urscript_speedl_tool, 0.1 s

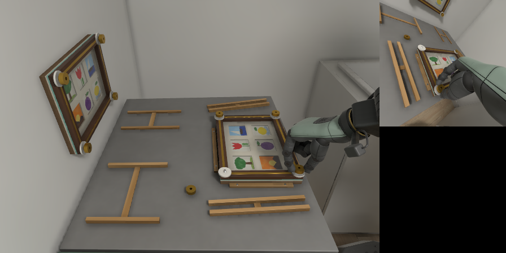R 253 474 478, -2 100 2, -61 -2 79, 0, tips 6 44 149, 34 69 150, 8 54 84, -14 50 75. Base. Camera 1306, -2 58 81, 100 4 0

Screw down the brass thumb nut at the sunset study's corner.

speedl(in_tool([0.000, 0.000, 0.000, 0.00, 0.00, 0.00]), a=5)
rq_move(255)
set_thumb([0.020, -0.009, -0.016])
set_index([-0.021, 0.010, -0.006])
set_middle([0.000, 0.000, 0.000])
set_ring([0.000, 0.000, 0.000])
set_base([0.000, 0.000, 0.00])
